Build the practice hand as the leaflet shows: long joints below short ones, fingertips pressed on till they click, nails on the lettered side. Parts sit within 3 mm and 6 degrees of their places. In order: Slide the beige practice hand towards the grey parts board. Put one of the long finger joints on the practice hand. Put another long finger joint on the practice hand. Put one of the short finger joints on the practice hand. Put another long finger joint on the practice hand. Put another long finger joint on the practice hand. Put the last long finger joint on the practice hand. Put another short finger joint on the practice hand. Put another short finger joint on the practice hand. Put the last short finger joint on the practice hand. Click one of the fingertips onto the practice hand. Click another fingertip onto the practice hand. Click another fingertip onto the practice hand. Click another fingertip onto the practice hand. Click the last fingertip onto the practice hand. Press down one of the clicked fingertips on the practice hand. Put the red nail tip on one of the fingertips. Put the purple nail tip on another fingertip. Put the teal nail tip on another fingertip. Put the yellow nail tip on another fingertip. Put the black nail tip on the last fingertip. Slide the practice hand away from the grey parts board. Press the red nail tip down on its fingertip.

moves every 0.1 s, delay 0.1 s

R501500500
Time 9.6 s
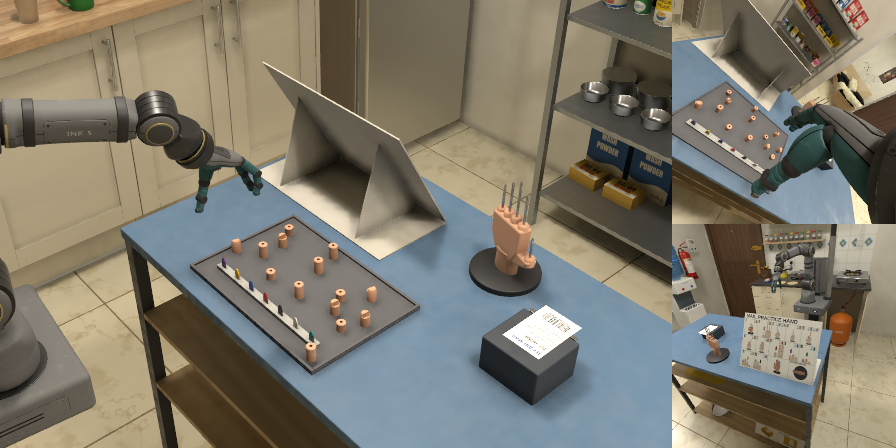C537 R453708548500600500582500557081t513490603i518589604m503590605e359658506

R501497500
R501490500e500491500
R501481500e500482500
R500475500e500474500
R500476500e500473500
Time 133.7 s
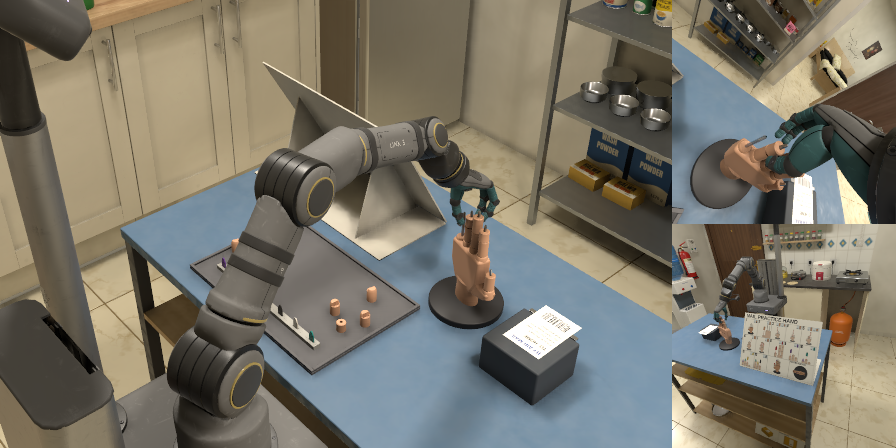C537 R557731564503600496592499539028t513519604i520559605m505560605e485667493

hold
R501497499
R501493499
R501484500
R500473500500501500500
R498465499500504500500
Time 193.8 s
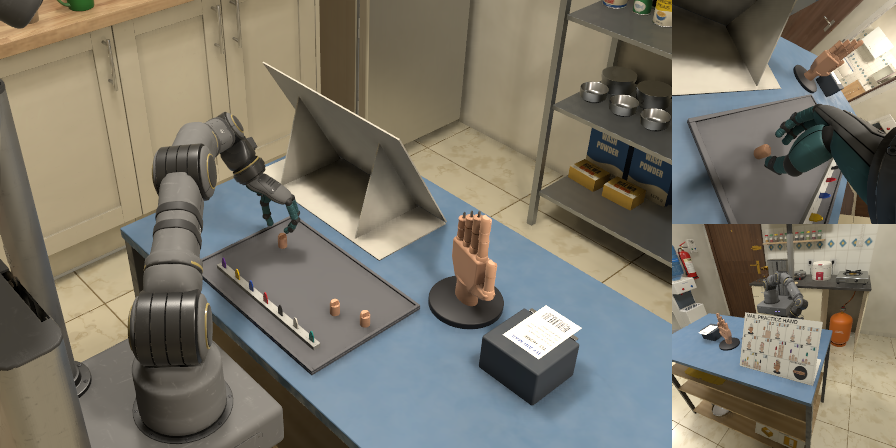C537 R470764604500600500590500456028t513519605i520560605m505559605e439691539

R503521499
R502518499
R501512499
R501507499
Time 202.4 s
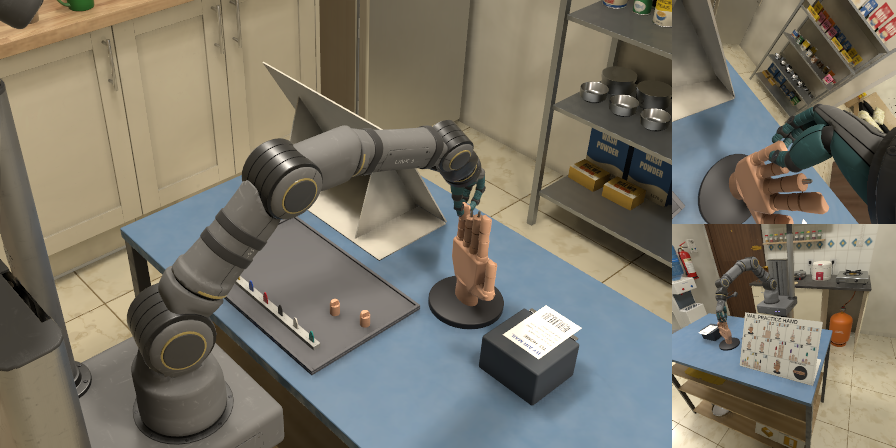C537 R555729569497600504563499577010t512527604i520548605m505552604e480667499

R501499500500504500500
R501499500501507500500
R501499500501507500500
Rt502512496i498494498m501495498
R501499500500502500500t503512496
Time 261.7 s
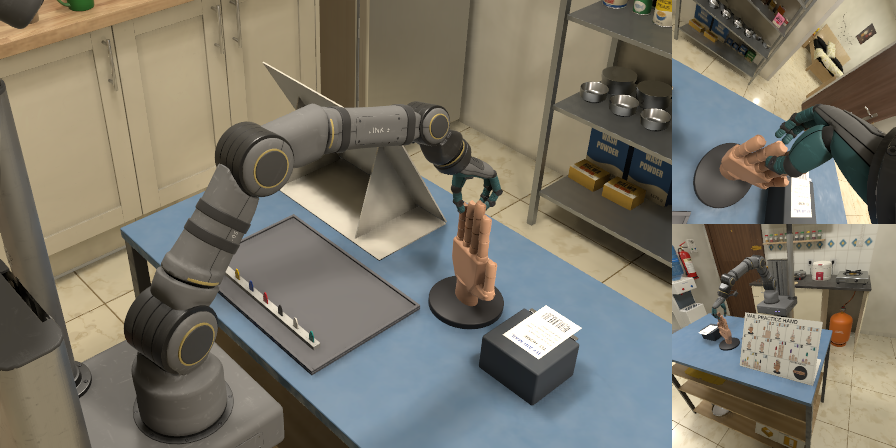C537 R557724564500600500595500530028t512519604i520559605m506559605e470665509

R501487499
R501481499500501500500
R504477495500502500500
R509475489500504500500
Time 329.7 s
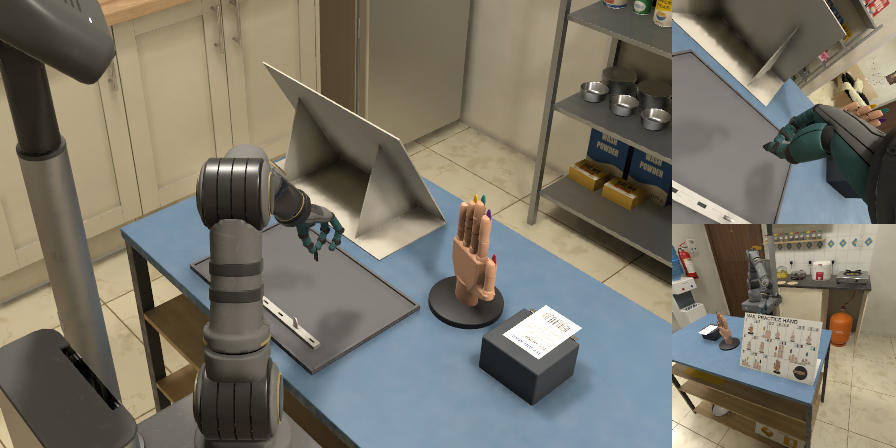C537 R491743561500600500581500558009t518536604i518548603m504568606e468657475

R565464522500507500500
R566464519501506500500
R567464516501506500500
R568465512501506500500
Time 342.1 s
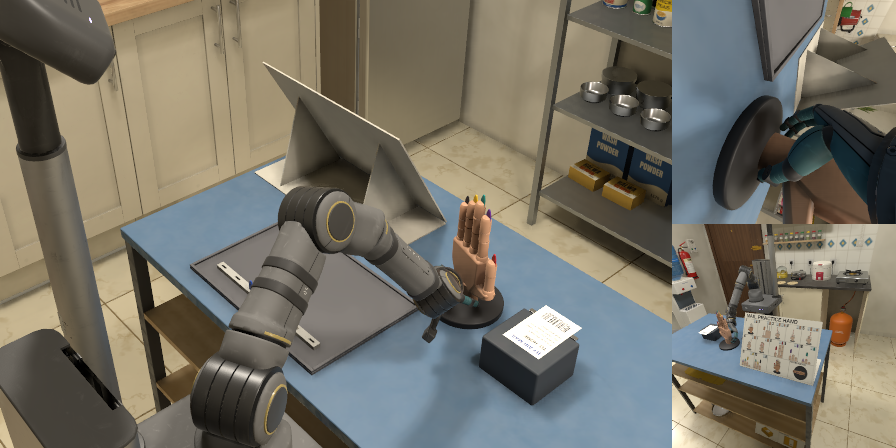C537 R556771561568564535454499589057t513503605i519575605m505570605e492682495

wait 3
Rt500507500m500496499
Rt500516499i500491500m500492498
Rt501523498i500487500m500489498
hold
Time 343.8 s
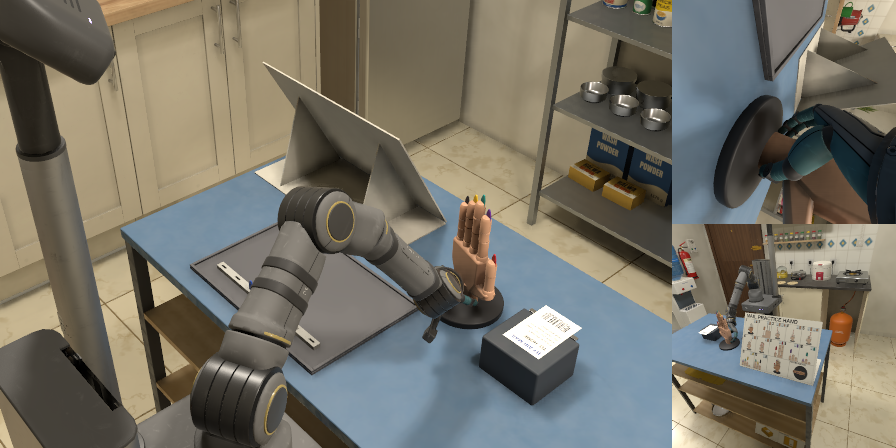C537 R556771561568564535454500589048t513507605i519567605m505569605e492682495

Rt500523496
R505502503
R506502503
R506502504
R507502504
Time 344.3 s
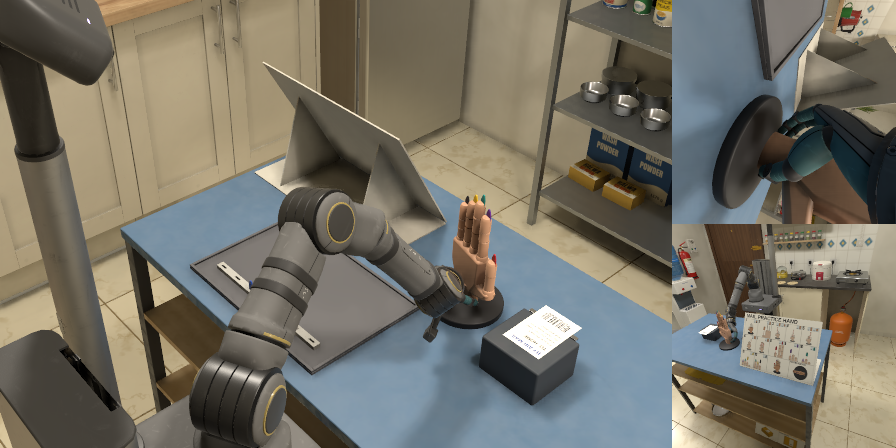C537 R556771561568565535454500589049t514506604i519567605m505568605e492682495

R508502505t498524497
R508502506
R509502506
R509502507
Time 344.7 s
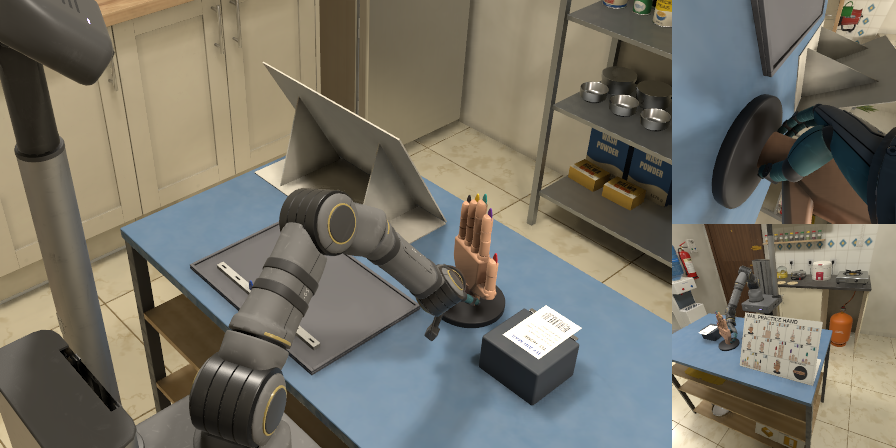C537 R557771562568565535454500589049t514506604i519567605m505568605e493682495

R510502507
R510502507
R511502508
R511502508
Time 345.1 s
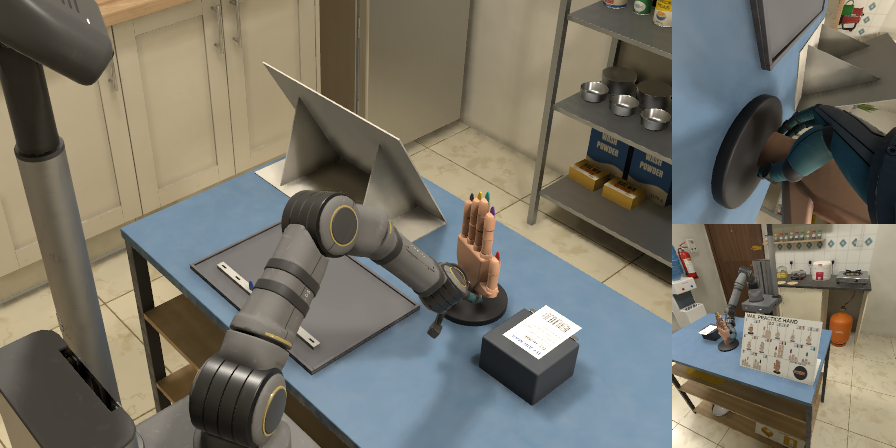C537 R559771563568565535454500589049t514506604i519567605m505568605e493683496

R511502508
R511502508t496524497i501496500m500486497
R511502508t500524497i500493499m500487497
R511502509
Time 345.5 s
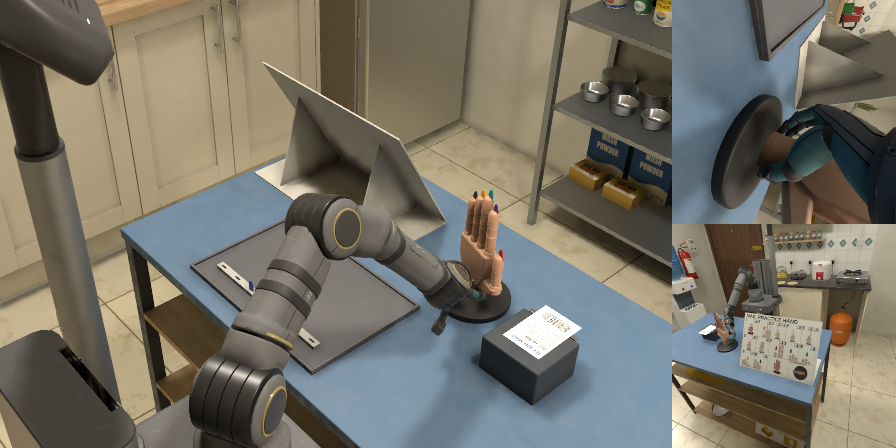C537 R561771565568565535454500589049t514506604i519566605m506568605e494685496

R511502509
R511502508
R511503508
R511503508
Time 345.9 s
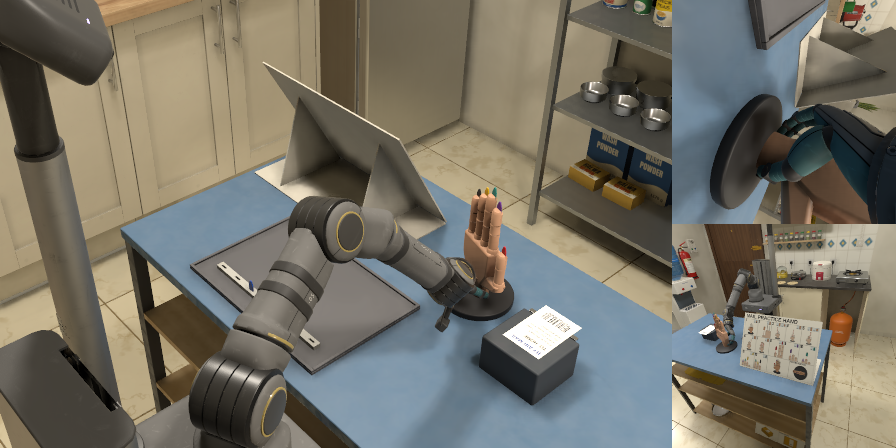C537 R562771567568565535454500589049t516505604i520566605m506567605e496686496

R511503508
R512502509
R512502509
R511503509
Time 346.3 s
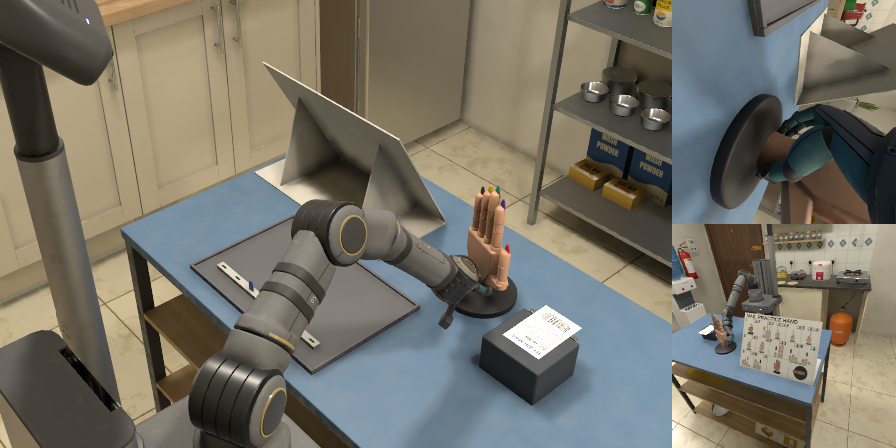C537 R564771569568565534455500589049t516505604i520566605m506567605e497688496

R511503509
R511503508
R511503508
R511503508
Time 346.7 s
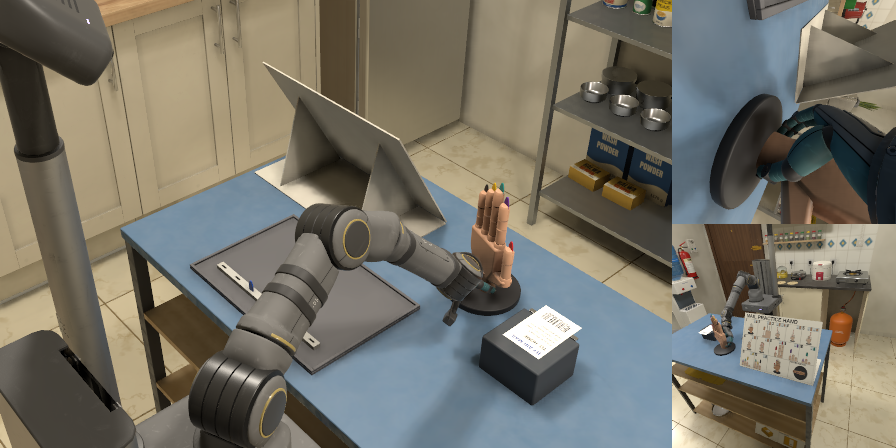C537 R566771570568565534454500589049t516505604i519566605m506567605e498690497

R511502508
R511502509
R511503509
R511503509
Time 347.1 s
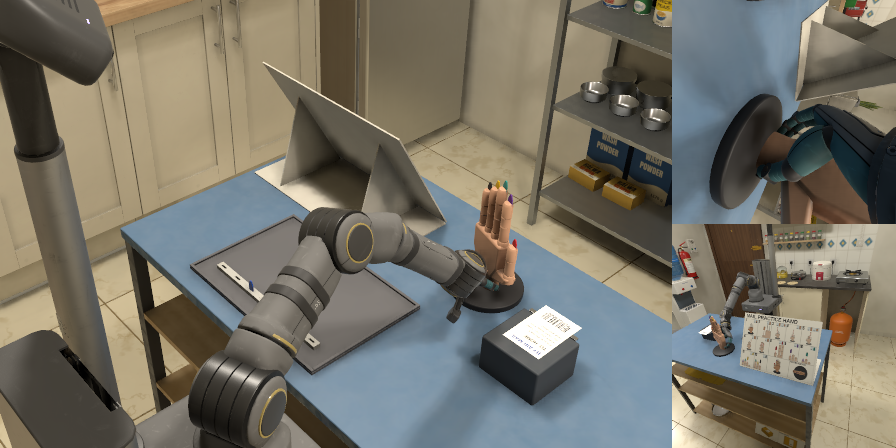C537 R568771572568565534455501589049t516505604i520566605m506567605e499692497

R511503508
R511503508
R511503508
R510503507
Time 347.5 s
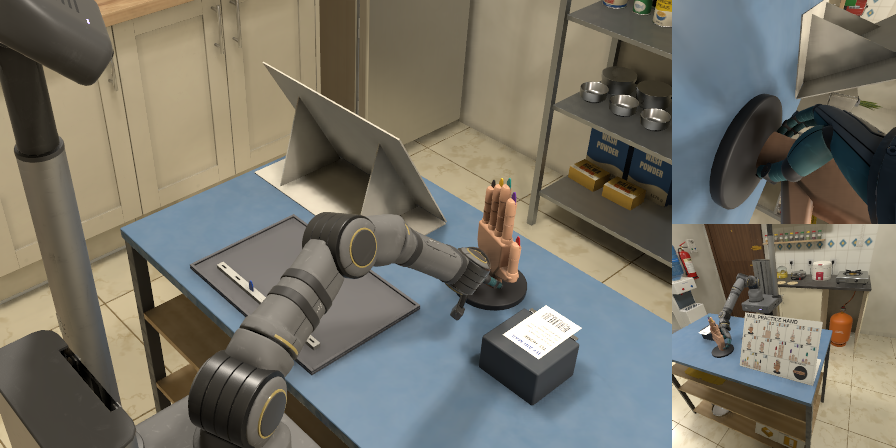C537 R570771574568565534455500589049t516505604i520565605m506567605e500694497

R510502507
R509503507
R509503506
R508503505
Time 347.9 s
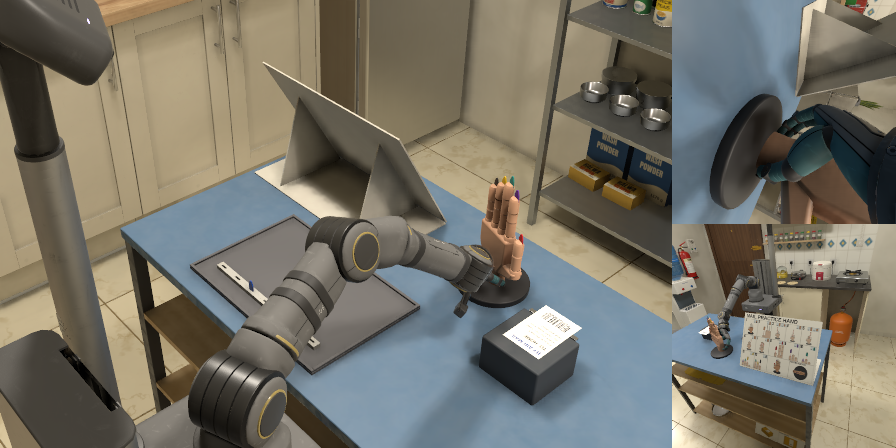C537 R571771576568565534455500589049t516505604i519566605m506567605e501696497

R508502505
hold
R506503504
hold
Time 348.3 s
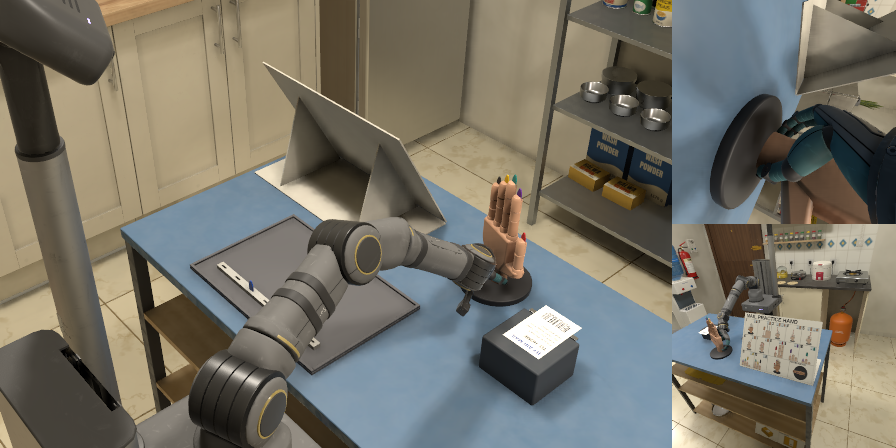C537 R573771577568565535454500589049t516505604i519566605m506567605e502697497

hold
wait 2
R503503500
R502503498
hold
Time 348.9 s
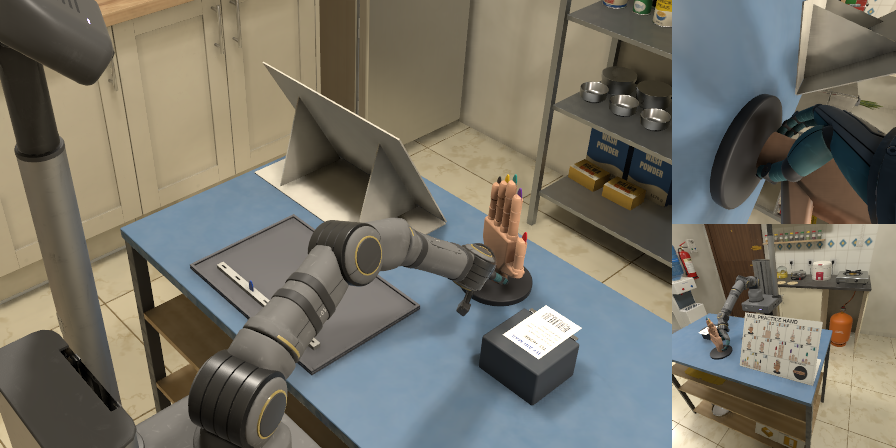C537 R573771577568564535454500589049t516505604i519566605m506567605e502698497

R502502498
hold
R502502499
hold
hold
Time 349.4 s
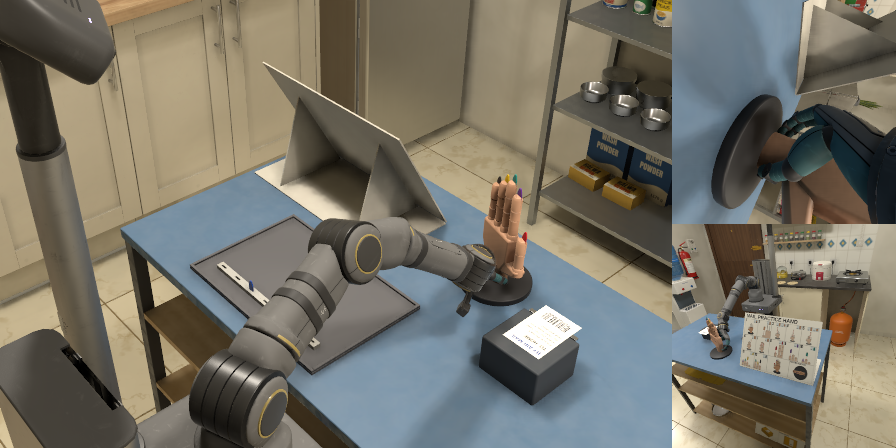C537 R573771576568564535454500589049t515505604i519566605m506568606e502697497

Rt500512500i500497500m500493499
Rt501500500i500500501m500499500
Rt500499500i500501500m500501500
Rt500499500i500502500m500501500
Rt500498500i500503500m500502500
Rt500498500i500503500m500502500
Rt499493500i501512500m500510500
Rt498495500i501514500
Rt498498500i502515499m499506499
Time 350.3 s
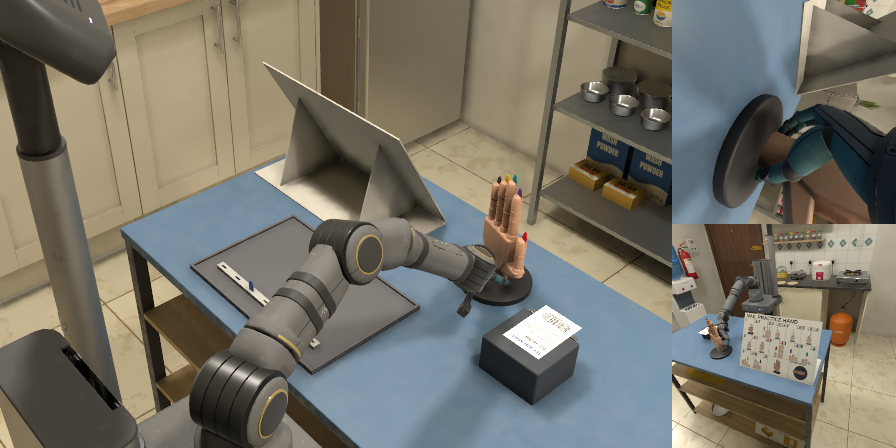C537 R573771576568564535454500589057t515501604i519569605m506573606e502697497

Rt499502500i502512499
R499500499t499502500i502507499
R496497498i502503499
R492492495i501499500
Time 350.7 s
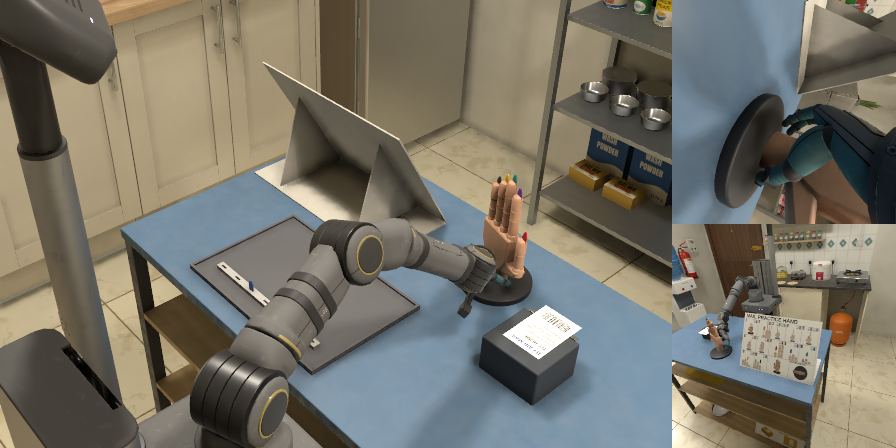C537 R573771576568565535454500589070t513499604i520585605m505579605e502697497

R488488493i500495500
R483483491i499494501
R480480489i499495501
R479479488
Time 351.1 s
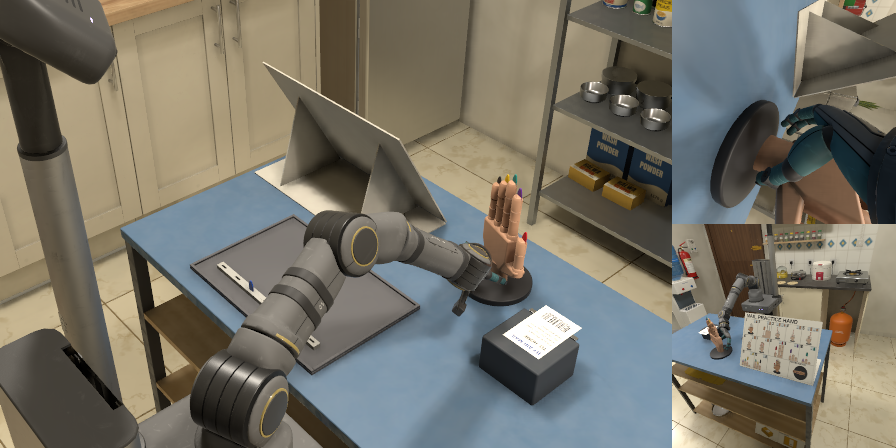C537 R570768575568564535454500589068t513500604i521582605m505579605e500692497

R479480489
R483483490i500499500
R487487493e487484497
R492492495
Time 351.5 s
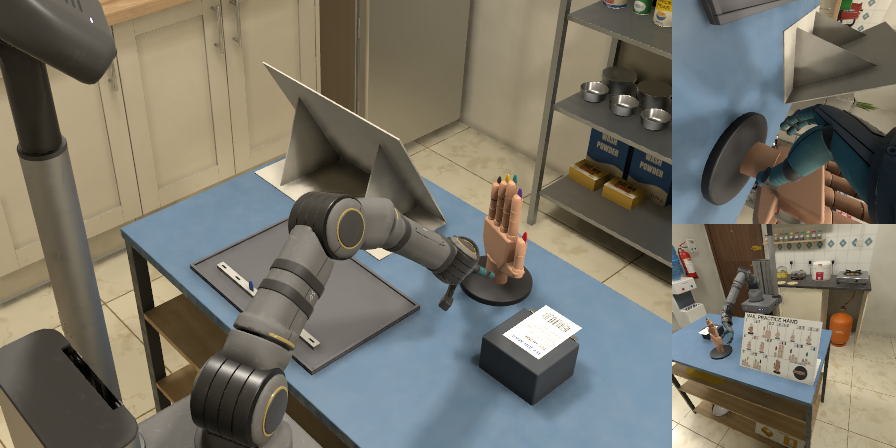C537 R563762571568564535454500589067t513500604i520579605m505579605e495683495

hold
R499497498
hold
R500499499
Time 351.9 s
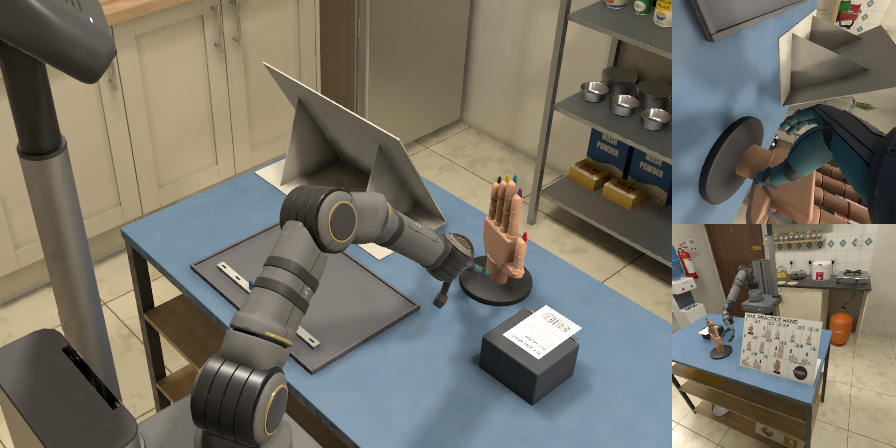C537 R561760570568564535454500589066t513500604i520578605m505579605e492681494

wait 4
R500500500
hold
hold
R499495497501500500500
R499489493
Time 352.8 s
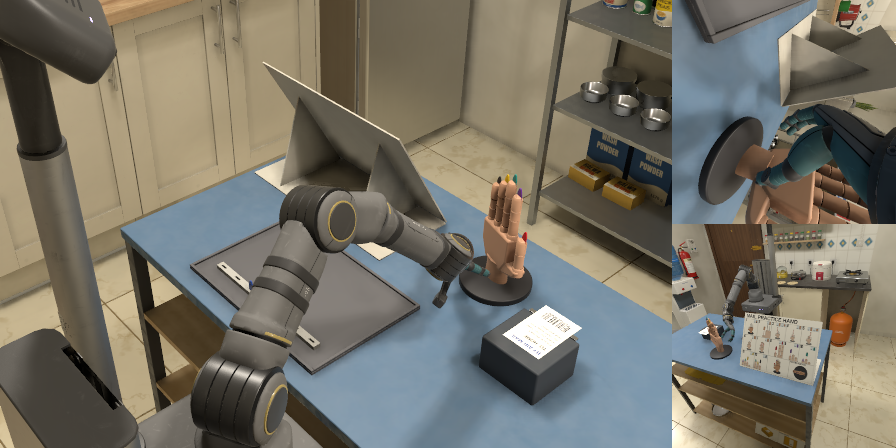C537 R561760570568565535454500589066t513500604i520578605m505579605e492681494

R499478488502501500500
R500467484503501500500
R502454480504501500500
R504443477505501499500
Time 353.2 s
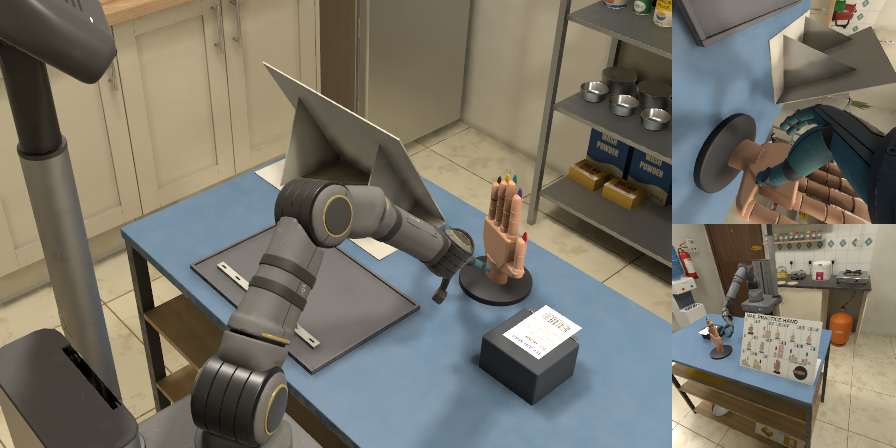C537 R560753567568564536455498589066t513500604i520578605m505579605e491676492

R507434478506502499500
R509430480506502499500
R513428483506502500500
R518427487506502500500
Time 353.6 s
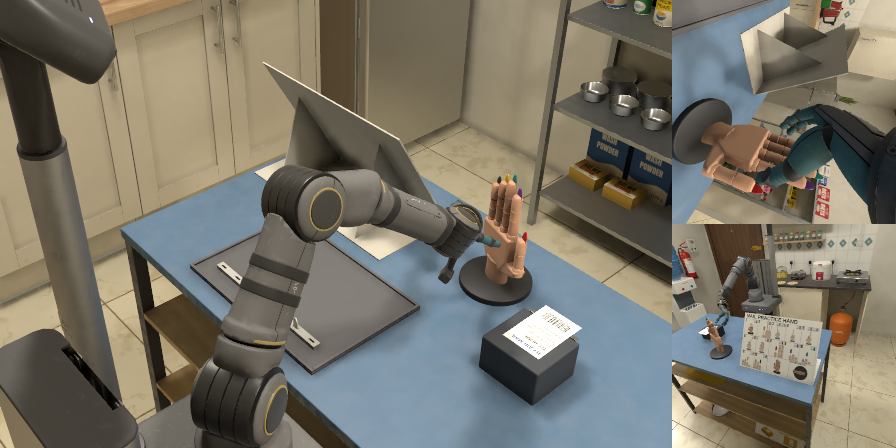C537 R562733561570560539456493590066t513500604i520578605m505579605e488665482

R524427491506502500500
R529430495506502499500
R536436500506502499500
R541445505506502499500
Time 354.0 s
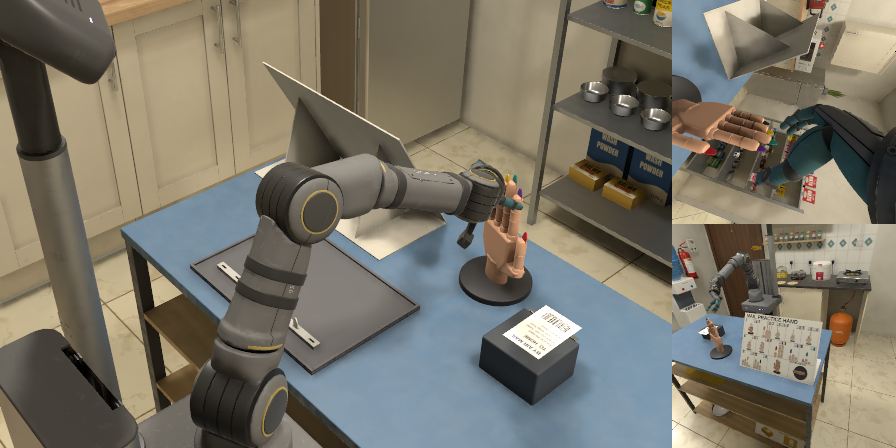C537 R570710558571558541458487590066t513500604i520578605m505579605e487660475

R546461509505502499500
R548479512505502499500
R548501513505501499500
R546518513505501499500
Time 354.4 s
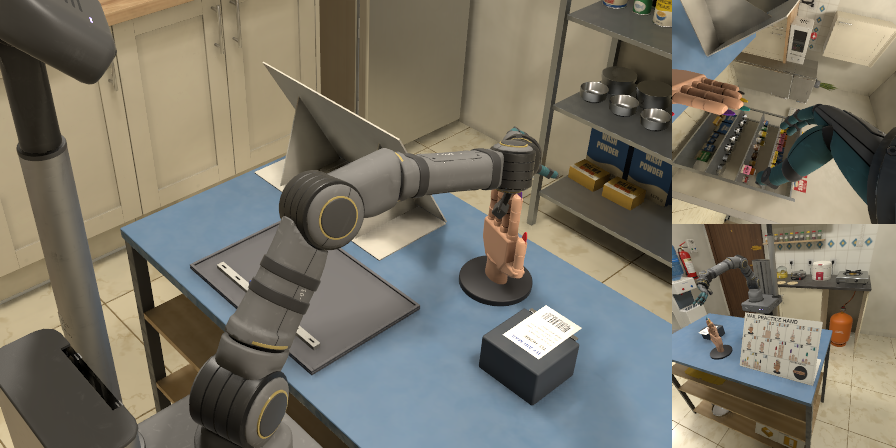C537 R584698561572555542460483590066t513500604i520578605m505579605e494665478

R539529511505501499500
R530531508505501499500
R521527505
R513519503503501500500
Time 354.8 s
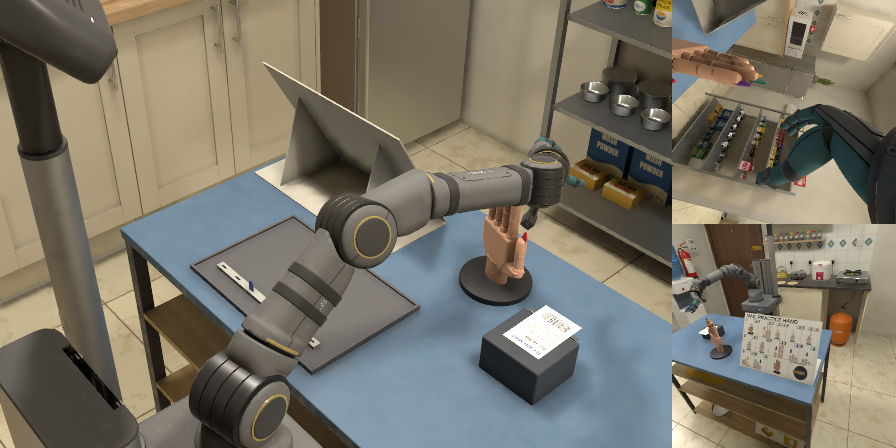C537 R596706565573553544461479590066t513500604i520578605m505579605e505677483

R507512501
hold
hold
hold
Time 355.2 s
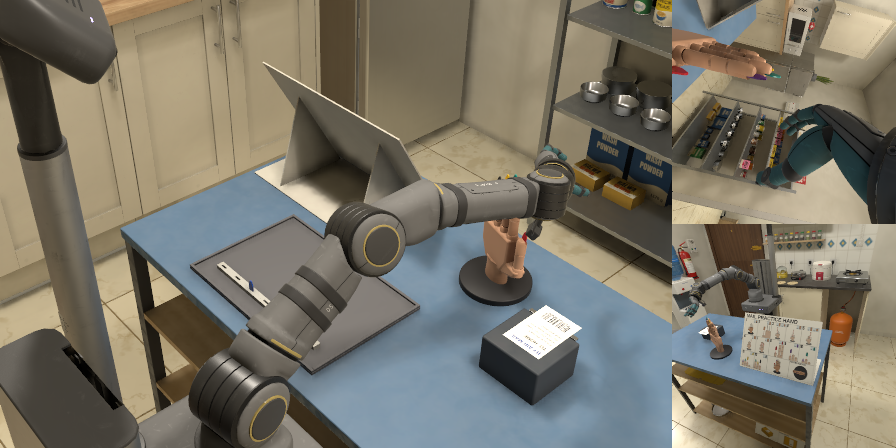C537 R598710565573552545461477589066t513500604i520578605m505579605e508681483

hold
R500499500
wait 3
R500500497501502500500t500506500i500494500m500494500
R500501495503503501500t500512500i500489500m500488500
R500501493504505502500t500512500i500488500m500488500
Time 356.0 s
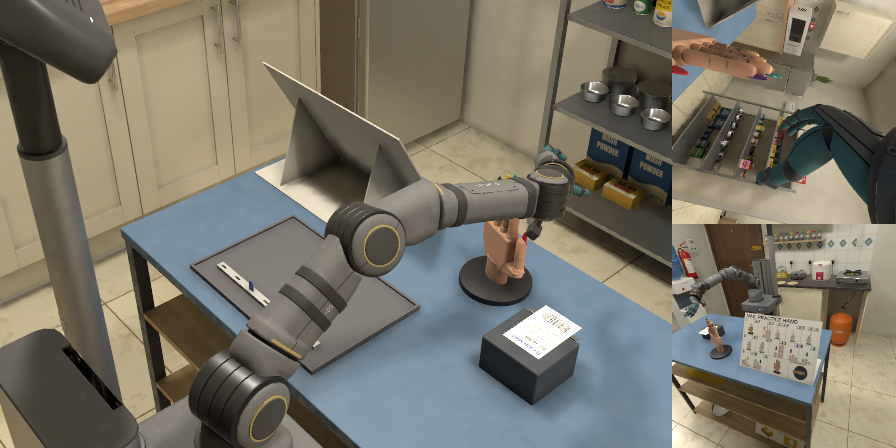C537 R598710565573552544462477590064t513501604i520577605m505578605e508681483

R500502491505507502500t500512500i500488500m500488500
R500502490505508503500t500510500i500495500m500495500
R499502489506509504500t500503500i500495500m500496500
R498503488506510505500t500503500i500496500m500496500e489488498
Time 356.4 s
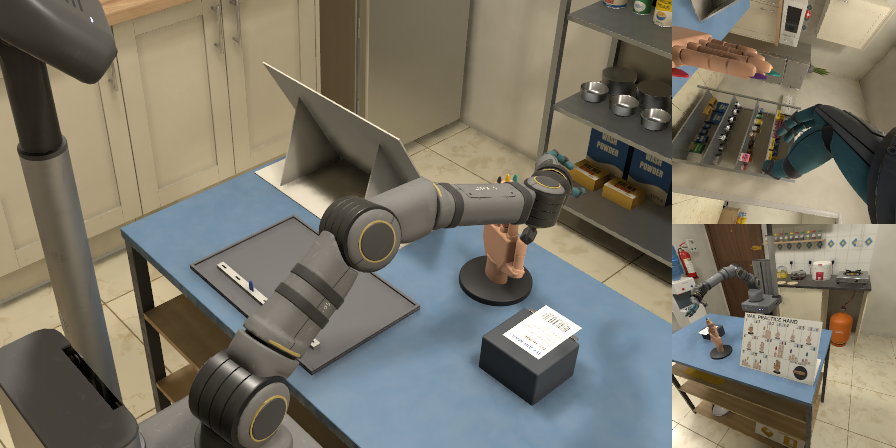C537 R598711563575551542468472591036t513515605i520563605m505564605e506677482

R498503487506511506500t500500499i500499500m500499500e488488499
R498503486505512506500t500505499i500497499m500498499
R498503486505513507500t499500500i500499500m501500500
R498504487505513509500t500503500i500497500m500498500
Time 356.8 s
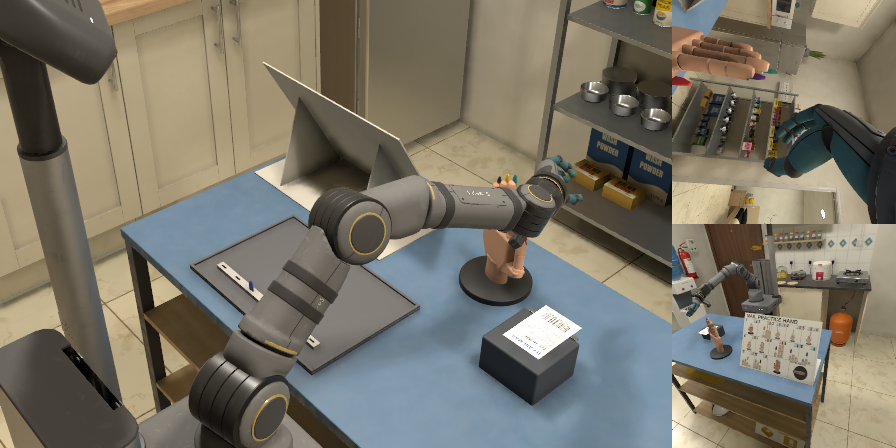C537 R598712559576553537480464591031t513518604i520561605m505561605e502674482

R498505487505514510500t500500501i500500501m500499501
R497505488504515511500t500502500i500499500
R497505489504516512500t500500501i500501500
R496505490504517513500
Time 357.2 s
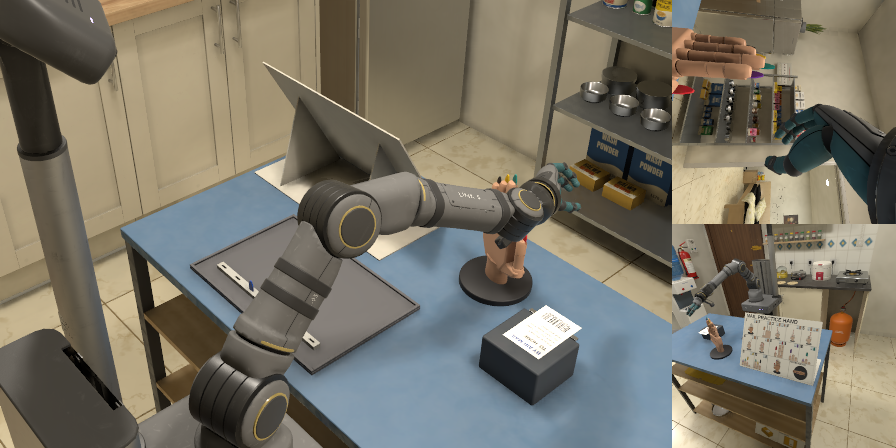C537 R597713554576559529498458591028t513519604i520559606m505560605e499670481

R496506491504517514500t500499500
R495507493503517515500
R495507495503517516500
R494507497502518517500
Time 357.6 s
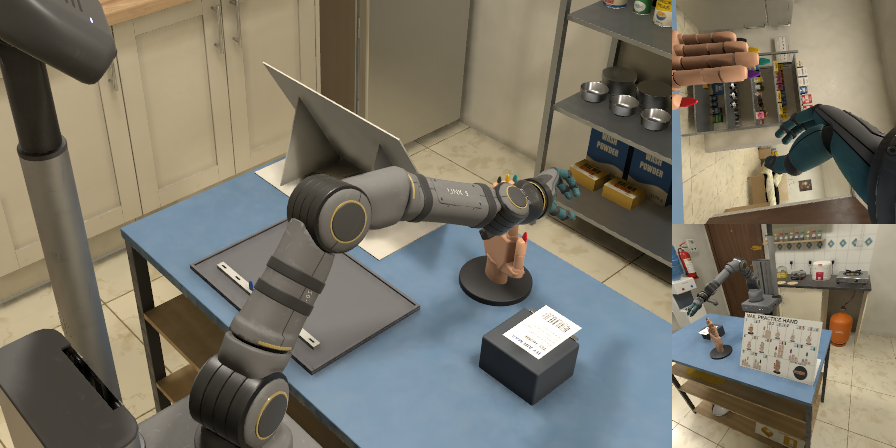C537 R595716551571569518521456587028t513519605i520560605m505560605e496668480

R494508498503518517500
R493508500503518517500
R492509502503518518500
R492509504503517518500
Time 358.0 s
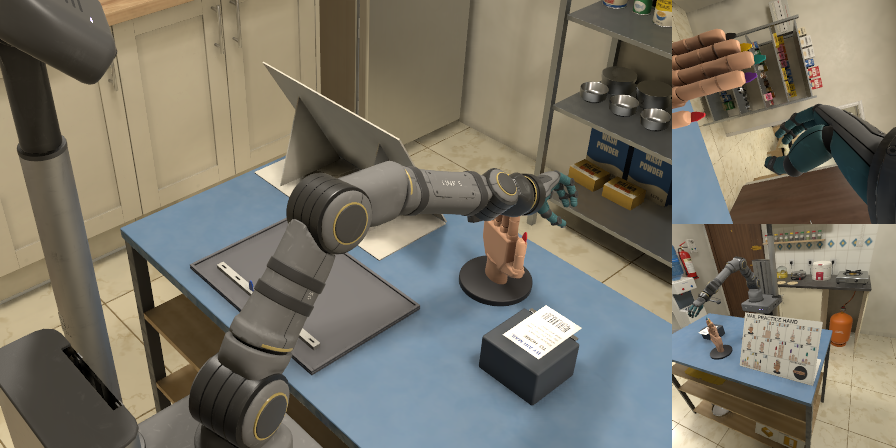C537 R593719550559580508545459580029t513519605i520560605m505560605e496667479

R492510506503517518500
R491510507503516518500
R491511508503516518500
R491510508503515517500
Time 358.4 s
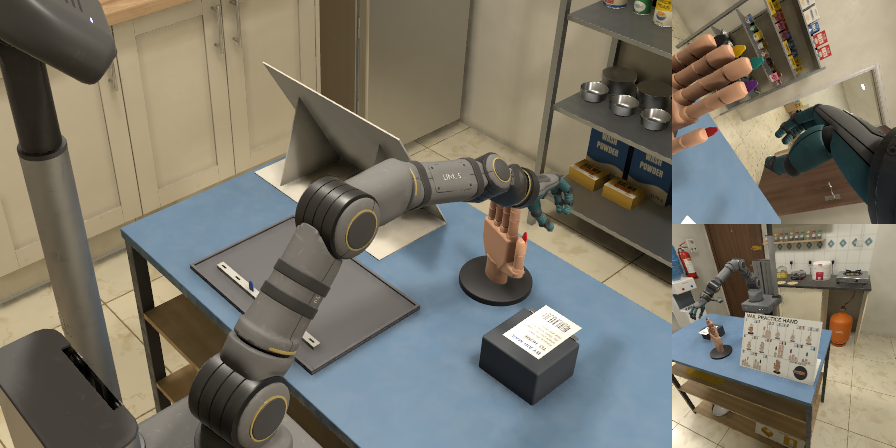C537 R590722552543590501566468568029t513519605i520560605m505560605e499669479

R491510509503514517500
R491510510503513516500
R491510509503513515500
R492509509503512514500
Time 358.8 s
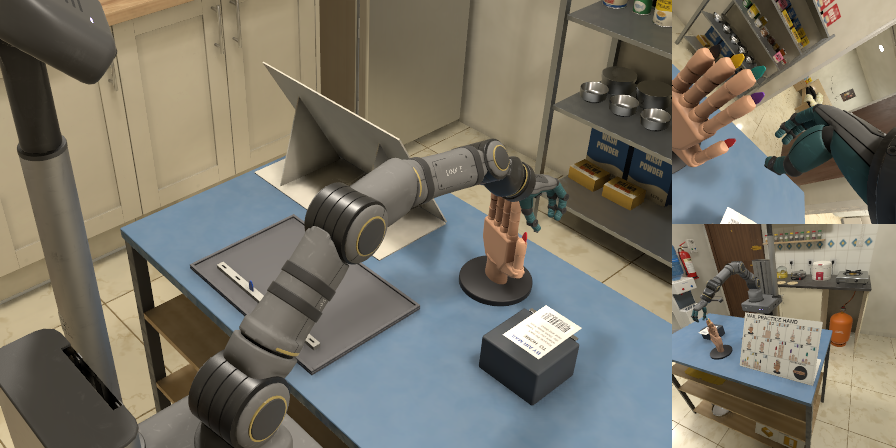C537 R587726555526597498581479555029t513519605i520560605m505560605e502674482

R493508509503510513500
R494508508502509512500
R494508507502508511500
R495507506502507510500
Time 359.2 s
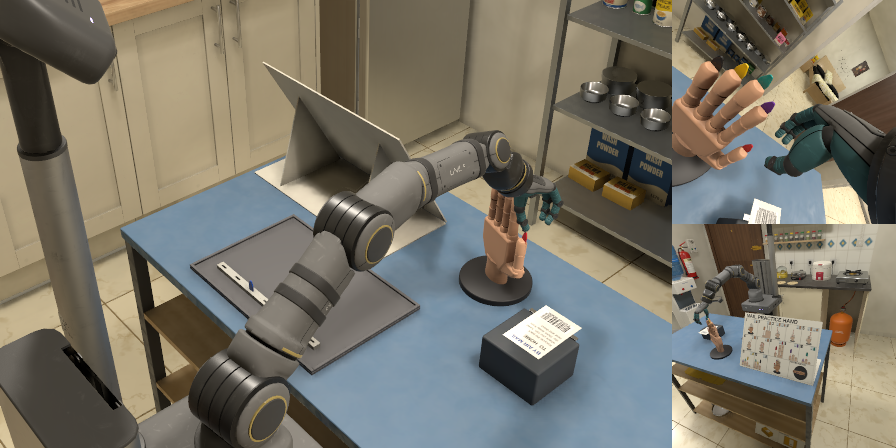C537 R584729558511599499589490545029t513519605i520560605m505560605e504680485

R495505506502506509500
R497503504
hold
hold
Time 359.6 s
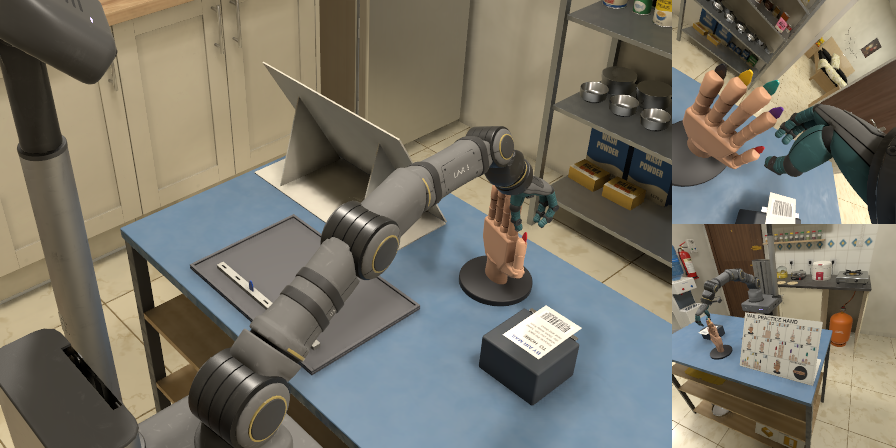C537 R582731560501600500592499538029t513519605i520560605m505560605e507685488

hold
hold
Rt503503500i499498500m499502500
hold
hold
